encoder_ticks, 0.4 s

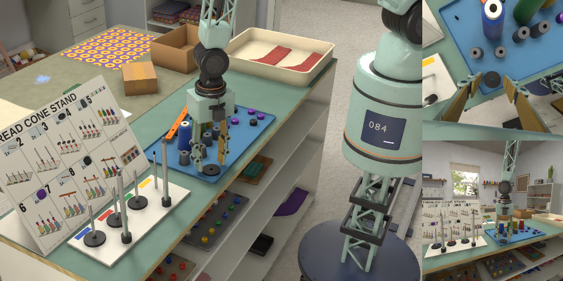R joints 43 49 123 1 9 -102, 492 -431 43, 0 0 -100, -85 53 0, 67. Torso joints 277. Base. Camera 1592 202 931, -73 -42 -54, -50 87 1
2538,2603,3444,2055,2146,893,67,277,0,0,2048

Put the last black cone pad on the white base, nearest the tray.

2538,2616,3443,2056,2133,892,67,277,0,0,2048
